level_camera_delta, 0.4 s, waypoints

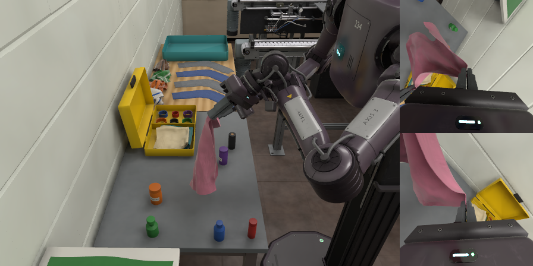R 52 623 963, -84 54 -6, -45 -63 64, 2. L 30 479 750, -74 67 -3, -58 -66 -48, 2. Base. Camera 905, -1 59 81, 100 2 0

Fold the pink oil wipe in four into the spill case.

R518486509516489490499 L521518487491512494498 B500500500
